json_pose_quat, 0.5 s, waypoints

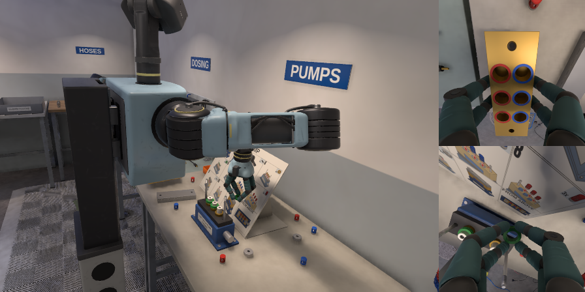R 341 -47 949, 0 0 -100, 50 -87 0, 6, tips 19 -11 130, 19 12 130, -19 12 130, -19 -12 130. L 221 409 869, -1 0 -100, 1 -100 0, 49, tips 18 32 130, 19 -33 131, -19 -33 131, -19 33 131. Base. Camera -144 -723 1410, 48 82 -32, 87 -49 5
{"right": {"position": [0.341, -0.047, 0.949], "rotation": [0.000, 0.966, 0.258, -0.002], "gripper": 0.006, "thumb": [0.019, -0.011, 0.130], "index": [0.019, 0.012, 0.130], "middle": [-0.019, 0.012, 0.130], "ring": [-0.019, -0.012, 0.130]}, "left": {"position": [0.221, 0.409, 0.869], "rotation": [0.000, -1.000, -0.003, 0.003], "gripper": 0.049, "thumb": [0.018, 0.032, 0.130], "index": [0.019, -0.033, 0.131], "middle": [-0.019, -0.033, 0.131], "ring": [-0.019, 0.033, 0.131]}, "base": [0.000, 0.000, 0.000]}

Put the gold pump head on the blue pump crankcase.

{"right": {"position": [0.316, -0.029, 0.946], "rotation": [-0.002, 0.891, 0.453, -0.001], "gripper": 0.004, "thumb": [0.019, -0.010, 0.130], "index": [0.019, 0.010, 0.130], "middle": [-0.019, 0.011, 0.130], "ring": [-0.019, -0.011, 0.130]}, "left": {"position": [0.221, 0.408, 0.872], "rotation": [0.001, -1.000, -0.003, 0.003], "gripper": 0.034, "thumb": [0.018, 0.004, 0.121], "index": [0.019, 0.010, 0.112], "middle": [-0.019, 0.010, 0.112], "ring": [-0.019, -0.009, 0.113]}}
